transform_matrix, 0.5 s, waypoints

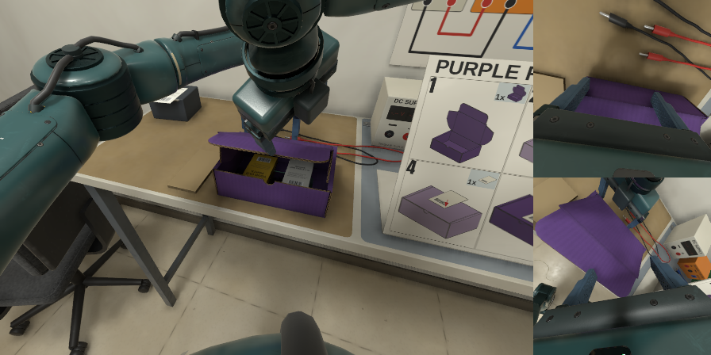R 428 10 198, 61 -9 -79, 59 -62 53, 91. L 602 59 64, 2 -2 -100, -16 -99 1, 104. Base. Head 7 41. Camera 112 10 365, 75 9 -66, 12 -99 0
right matrix: 0.535 0.586 0.608 0.428 0.782 -0.616 -0.094 0.010 0.320 0.526 -0.788 0.198; gripper: 0.091
left matrix: 0.986 -0.164 0.016 0.602 -0.164 -0.986 -0.018 0.059 0.019 0.015 -1.000 0.064; gripper: 0.104
base: 0.000 0.000 0.000
head: 0.119 0.720

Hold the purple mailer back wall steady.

right matrix: 0.555 0.599 0.577 0.441 0.775 -0.624 -0.099 0.007 0.300 0.502 -0.811 0.145; gripper: 0.090
left matrix: 0.985 -0.173 0.005 0.600 -0.173 -0.985 -0.015 0.058 0.007 0.014 -1.000 0.063
